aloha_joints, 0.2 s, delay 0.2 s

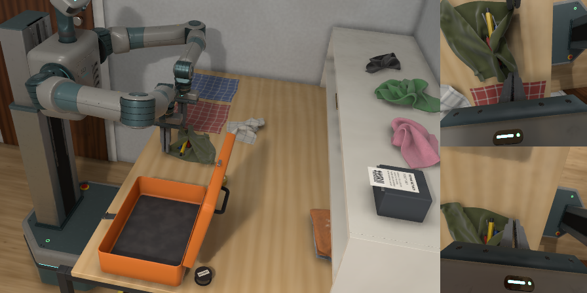R joints 102 25 -110 124 -89 72 8, 460 -69 30, 0 0 -100, -100 1 0, 6. L joints 94 32 -97 122 91 -84 0, 485 104 51, -1 0 -100, -100 0 1, 3. Torso joints 587. Base. Camera 875 -1472 1068, -11 81 -57, 98 18 6
[1.638, 0.559, -1.685, 2.133, 1.581, -1.472, -0.002, 0.03, 1.782, 0.431, -1.917, 2.169, -1.557, 1.254, 0.138, 0.05, 0.587, 0.000, 0.000, 0.000]

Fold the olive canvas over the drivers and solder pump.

[1.638, 0.559, -1.685, 2.133, 1.581, -1.472, -0.002, 0.05, 1.768, 0.426, -1.924, 2.177, -1.578, 1.249, 0.156, 0.05, 0.587, 0.000, 0.000, 0.000]
